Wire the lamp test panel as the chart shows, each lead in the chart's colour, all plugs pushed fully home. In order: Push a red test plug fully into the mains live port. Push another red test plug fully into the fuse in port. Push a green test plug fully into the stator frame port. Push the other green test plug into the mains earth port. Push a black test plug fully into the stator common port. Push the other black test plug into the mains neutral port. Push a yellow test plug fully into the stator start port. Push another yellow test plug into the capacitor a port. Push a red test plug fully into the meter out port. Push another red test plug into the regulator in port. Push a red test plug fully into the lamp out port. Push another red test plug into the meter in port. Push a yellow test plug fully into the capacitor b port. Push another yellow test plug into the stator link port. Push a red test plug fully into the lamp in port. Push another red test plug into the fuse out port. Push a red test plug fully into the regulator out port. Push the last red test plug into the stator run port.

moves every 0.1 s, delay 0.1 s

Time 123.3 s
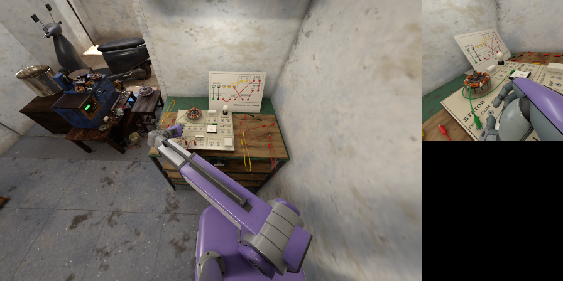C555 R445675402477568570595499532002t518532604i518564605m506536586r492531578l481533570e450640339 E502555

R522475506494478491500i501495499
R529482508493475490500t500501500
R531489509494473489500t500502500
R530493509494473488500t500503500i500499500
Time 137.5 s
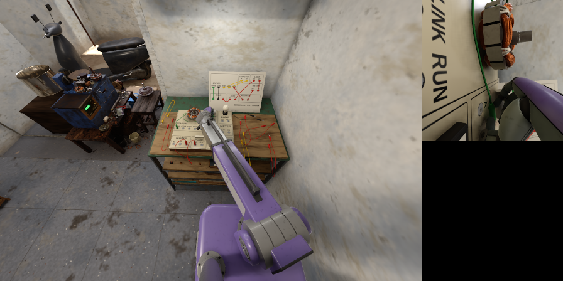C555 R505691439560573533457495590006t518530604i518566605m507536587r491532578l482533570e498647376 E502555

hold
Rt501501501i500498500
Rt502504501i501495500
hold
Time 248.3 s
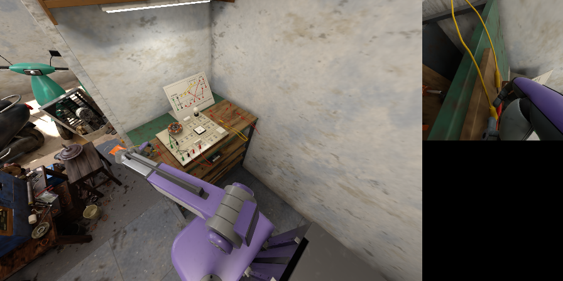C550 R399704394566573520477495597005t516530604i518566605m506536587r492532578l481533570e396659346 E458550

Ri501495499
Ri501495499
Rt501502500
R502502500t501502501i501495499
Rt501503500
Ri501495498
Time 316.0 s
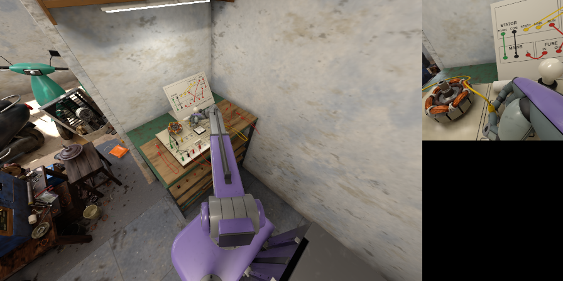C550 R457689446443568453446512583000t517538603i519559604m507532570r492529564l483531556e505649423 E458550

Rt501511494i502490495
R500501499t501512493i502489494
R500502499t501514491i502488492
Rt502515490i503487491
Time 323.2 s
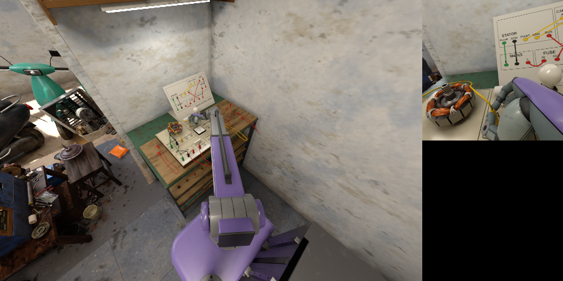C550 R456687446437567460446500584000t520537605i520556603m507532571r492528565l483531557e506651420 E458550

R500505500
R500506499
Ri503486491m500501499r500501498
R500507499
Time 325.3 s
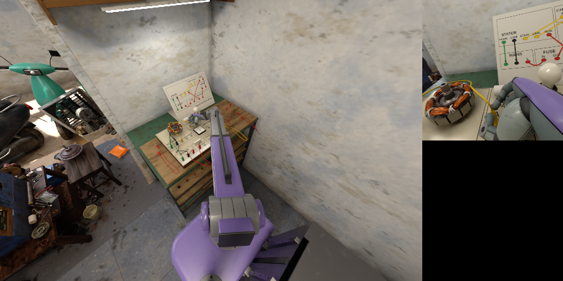C550 R456688446438567459446500584000t521533605i519559603m507533570r492529565l483531557e507652420 E458550

Rt497499499i499504501m500502512r499501506l500501509
R501499500t498500500i500502501m500502507r499501506l500501506
R502498501t499499500i500502501m500501504r500502504
R504496502m500501503r500501503l500501502
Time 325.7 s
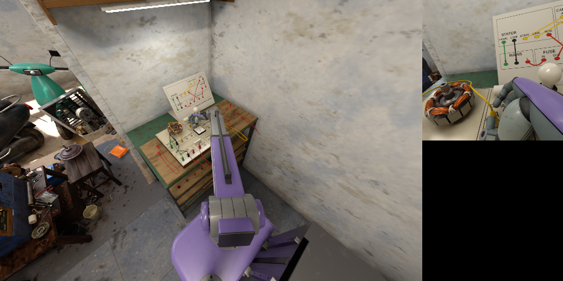C550 R456688446438567459446500584003t518531604i518565604m507534580r491530572l482531564e507652420 E458550

R509491505r500501504l500501502
R515487508t499500500m499501503l500501502
R523485511m499501503l500501505
R527486511m500501503r500500501l500500504
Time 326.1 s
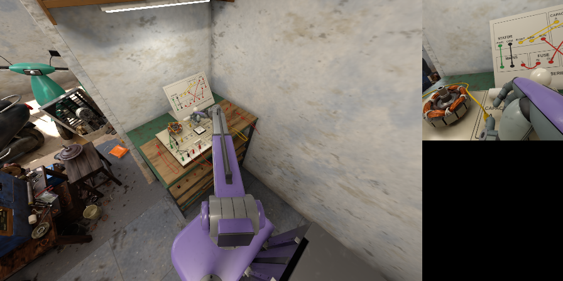C550 R460685449438567460446500584006t518530604i518566605m507535583r491532577l482532566e509649422 E458550

R520491507m500501503
R508496502m500501502
hold
hold
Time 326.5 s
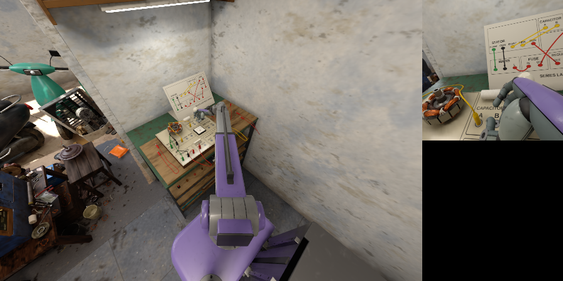C550 R467682452438567459446500584006t517530604i518566605m506536587r491532578l482532570e516647425 E458550

R502491500
R507484502501501500500
R522482507503505498500
R538485511504509496500
R554487516507515494500
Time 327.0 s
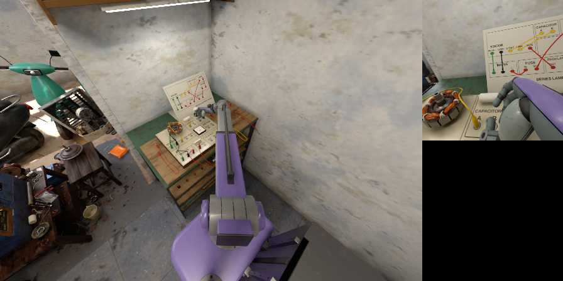C550 R471677453437568462448499585006t517530604i518566605m506536587r491532578l482532570e519642425 E458550

R562489519508519492500
R565490520509522490500
R564490521508524488500
R564491520507525486500
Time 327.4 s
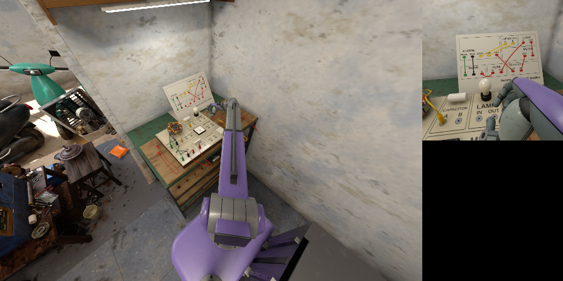C550 R494673462438577484469495595006t517530604i518566605m506536587r491532578l482532570e533636419 E458550

R562491520505525485500
R564490520503526484500
R563491520501525484500
R565491521500524484500
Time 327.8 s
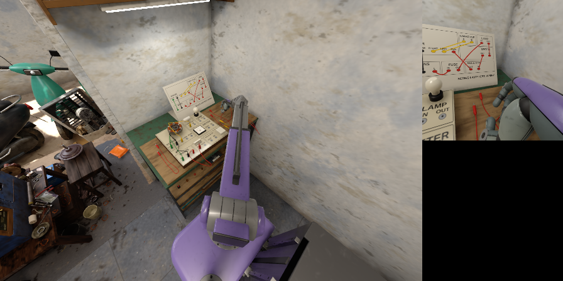C550 R520670472453588509502491600006t517530604i518566605m506536587r491532578l482532570e542629415 E458550

R564490522499522486500
R558491520498518489500
R551492517497514491500
R538494513498510494500
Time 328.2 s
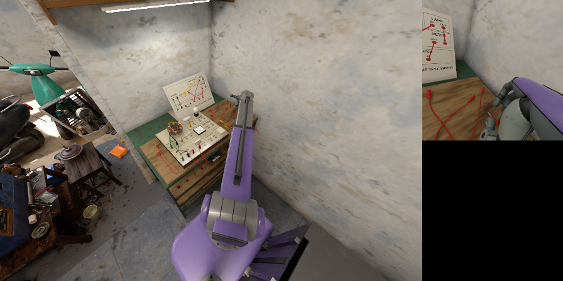C550 R543667480472594518527489596006t517530604i518566605m506536587r491532578l482532570e549623419 E458550

R526496509499506496500
R513498504
hold
hold
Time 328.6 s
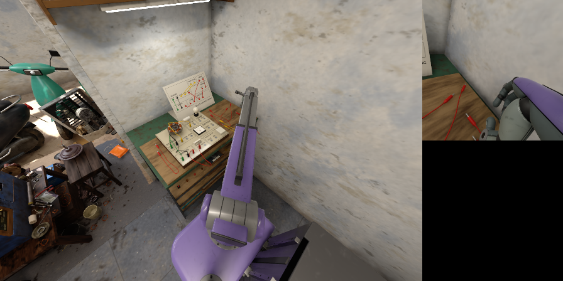C550 R558665485481596518537490592006t517530604i518566605m506536587r491532578l482532570e555621424 E458550

hold
hold
hold
R499499499
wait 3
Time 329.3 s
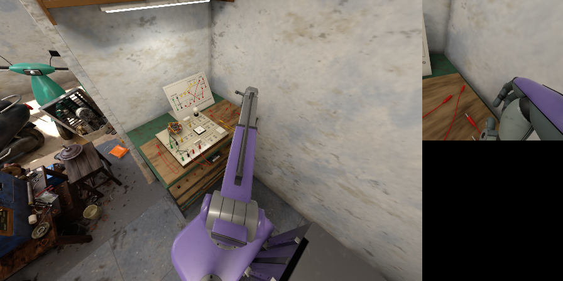C550 R558665485481596519537490592006t517530604i518566605m506536587r491532578l482532570e554621424 E458550

R491499498501498498500
R480498497502495496500
R466497494504490493500
R456496492505486491500
R447496491506481488500
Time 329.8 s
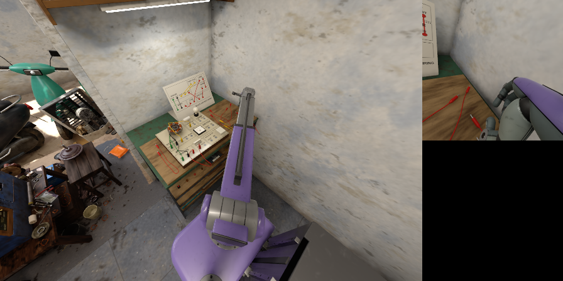C550 R551665484485597520530485594006t517530604i518566605m506536587r491532578l482532570e548621422 E458550

R444496491506478485500
R445496492507477483500
R446495492507478483500
R448495492507478483500
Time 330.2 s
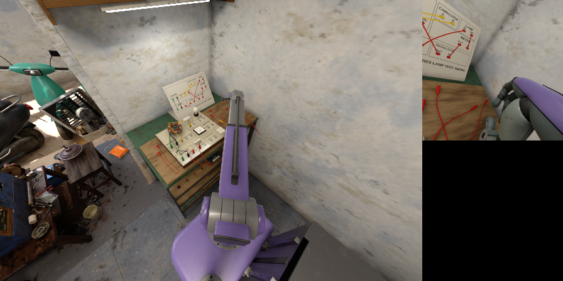C550 R533664481496597525503475597006t517530604i518566605m506536587r491532578l482532570e532622416 E458550

R449496492506478483500
R450496492506478483500
R451496492506478483500
R451496492507478483500
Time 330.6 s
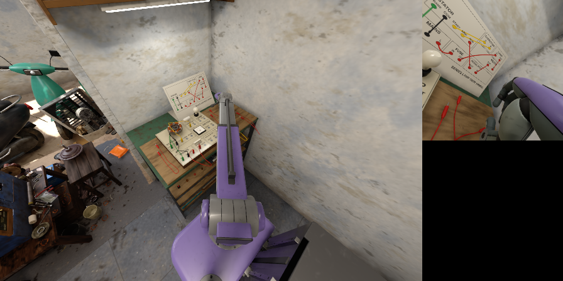C550 R510662478512592536463470588006t517530604i518566605m506536587r491532578l482532570e517623411 E458550

R451496492507478482500
R449496492507478482500
R446495491507477483500
R444496491507477484500
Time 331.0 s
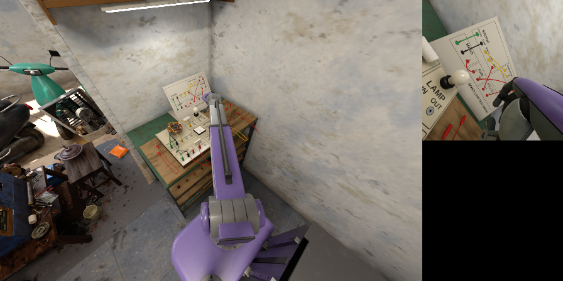C550 R490660475522584550431476569006t517530604i518566605m506536587r491532578l482532570e503623408 E458550

R443496491507477484500
R444496491506479486500
R449496491505482489500
R461497493503487493500
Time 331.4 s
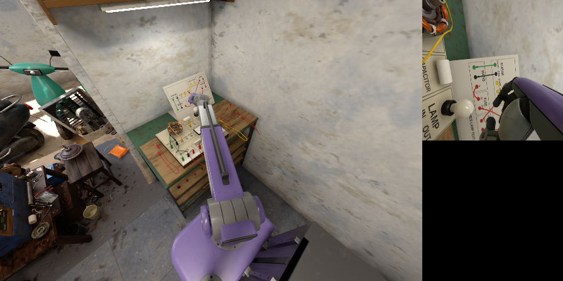C550 R467659472522573565410489542006t517530604i518566605m506536587r491532578l482532570e488622406 E458550

R474498495502491496500
R487498498
hold
R500499500
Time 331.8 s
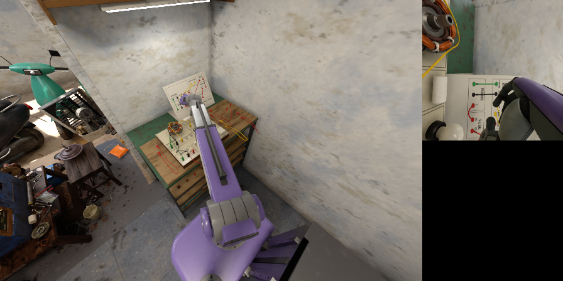C550 R455658470518569570404495529006t517530604i518566605m506536587r491532578l482532570e481622405 E458550

hold
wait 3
R502499499
hold
hold
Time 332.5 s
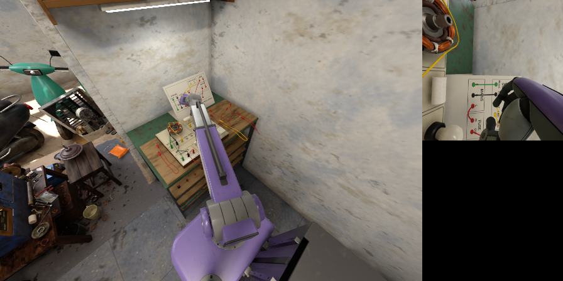C550 R455658470517569570405495529006t517530604i518566605m506536587r491532578l482532570e481622405 E458550

hold
B499499500
B497494500
B494486500
B490477500
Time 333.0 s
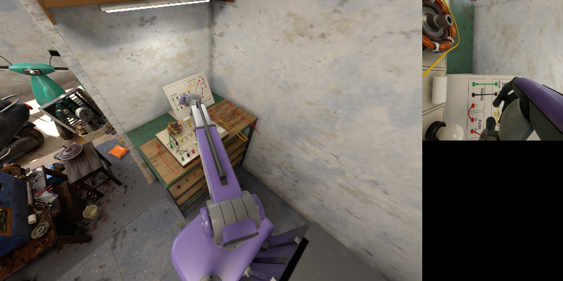C550 R455658470517569570405495529006t517530604i518566605m506536587r491532578l482532570e482622405 E458550

B486470500
B483463501
B481457501
B479451501
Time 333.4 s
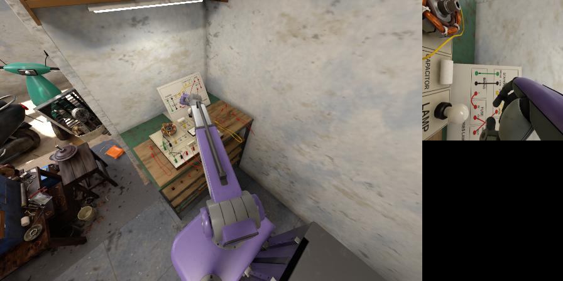C550 R460655470517569570404495528006t517530604i518566605m506536587r491532578l482532570e487618405 E458550

B475446500
B473441500
B473439501
B472436501
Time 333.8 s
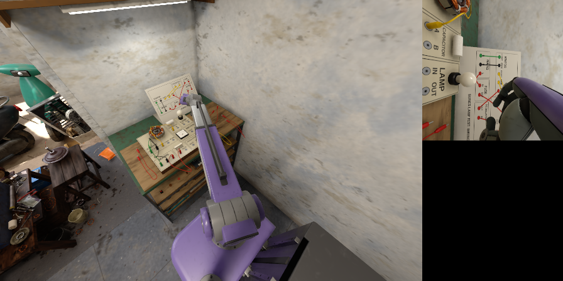C550 R456657468518569570405495530006t517530604i518566605m506536587r491532578l482532570e484621404 E458550

B471435501
B470435500
B470436500
B471437501
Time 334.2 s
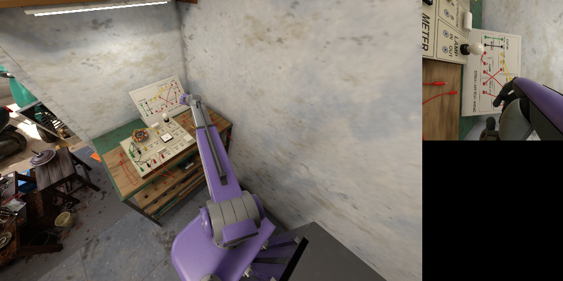C549 R463660475518569570405495530006t517530604i518566605m506536587r491532578l482532570e488624409 E458550

B473439501
B475443501
B477448500
B479453500
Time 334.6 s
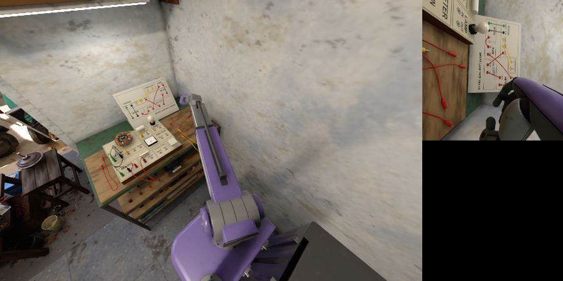C550 R459656470517569570404495528006t517530604i518566605m506536587r491532578l482532570e485620406 E458550

B481459500
B484466501
B488474501
B492481500
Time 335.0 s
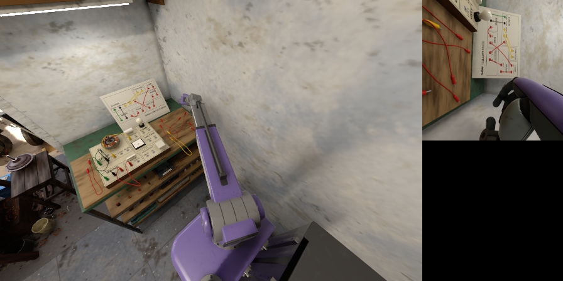C550 R458656471518569570405494530006t517530604i518566605m506536587r491532578l482532570e483619406 E458550

B495489500
hold
hold
hold
